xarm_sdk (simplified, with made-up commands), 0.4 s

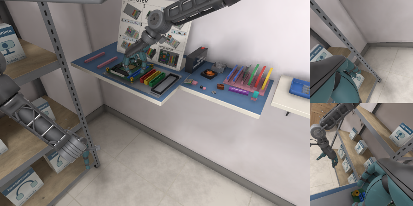R 325 -78 947, 0 0 -100, -27 96 0, 35, tips 15 22 124, 23 72 125, 6 72 125, -10 40 66. L 75 112 632, -1 0 -100, -88 -48 1, 96, tips 15 12 123, 21 -106 124, 4 -106 125, -13 -107 122. Camera -371 -267 1364, 76 11 -64, 15 -99 0
right.set_servo_cartesian([325.4, -78.0, 947.2, -179.9, -0.1, -164.5])
right.set_gripper_position(311)
right.move_thumb(15.2, 21.6, 124.3)
right.move_index(23.4, 71.6, 124.9)
right.move_middle(6.4, 71.7, 125.2)
right.move_ring(-10.0, 40.3, 65.5)
left.set_servo_cartesian([75.2, 112.0, 632.0, 179.6, 0.3, -61.4])
left.set_gripper_position(850)
left.move_thumb(15.0, 12.0, 123.1)
left.move_index(21.1, -105.7, 124.2)
left.move_middle(4.0, -106.2, 125.3)
left.move_ring(-12.6, -106.9, 121.5)

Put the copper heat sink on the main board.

right.set_servo_cartesian([330.8, -166.4, 952.3, -179.9, 0.0, -188.7])
right.set_gripper_position(319)
right.move_thumb(15.4, 20.8, 124.3)
right.move_index(23.4, 72.0, 124.9)
right.move_middle(6.3, 72.0, 125.2)
right.move_ring(-10.0, 40.5, 65.7)
left.set_servo_cartesian([74.9, 111.5, 631.9, 179.6, 0.3, -61.4])
